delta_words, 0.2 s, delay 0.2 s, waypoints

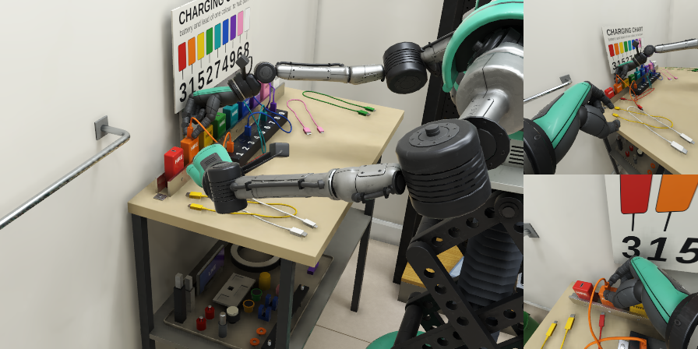R -141 639 1305, -35 72 -60, -90 -9 42, 0, tips 14 36 124, 16 58 125, 7 45 63, -10 43 55, -22 42 50. L -39 582 992, 19 78 59, 53 42 -73, 14, tips 15 -26 124, 15 -67 126, 6 -44 74, -10 -40 66, -21 -39 60. Base. Camera 744, 2 50 87, 100 -4 0

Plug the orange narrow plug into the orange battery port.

R right 1 down 3 tipaway 0 open 1t503526489i506473487m500500500r500499501l501500501 L left 1 away 1 open 1t500500500i500500500m500501500r500500500l500500500 B500499500
